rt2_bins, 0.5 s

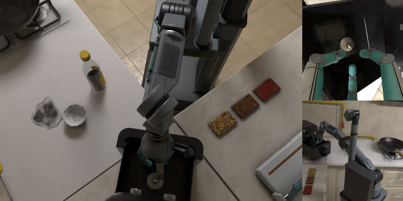R 62 764 164, -8 43 -90, 70 66 25, 36, tips 0 -25 146, 23 13 146, -23 13 146. Camera 59 868 954, 6 -37 -93, -99 -15 -1

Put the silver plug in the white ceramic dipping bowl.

0 130 140 95 128 128 128 205 128 124 130 133 131 131 123 130 131
